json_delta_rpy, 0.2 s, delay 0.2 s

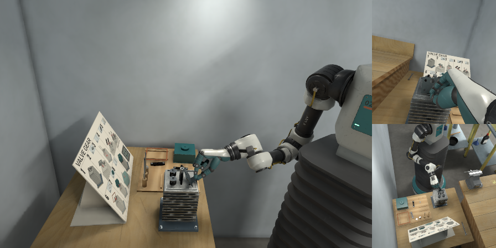R 425 -313 185, 63 8 -77, 62 -66 43, 0, tips 11 42 123, 17 52 125, 6 44 68, -10 41 61, -22 40 55. Base. Camera 851 187 698, -52 -73 -43, -83 55 8

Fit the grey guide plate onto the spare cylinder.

{"arm": {"position": {"x": 1.1, "y": 0.8, "z": 13.0}, "rotation": {"roll": 1.9, "pitch": 4.4, "yaw": 1.2}, "thumb": {"thumb_x": 0.3, "thumb_y": -3.0, "thumb_z": 0.6}, "index": {"index_x": -1.0, "index_y": 2.5, "index_z": 0.8}, "middle": {"middle_x": 0.0, "middle_y": -0.5, "middle_z": 2.1}}}
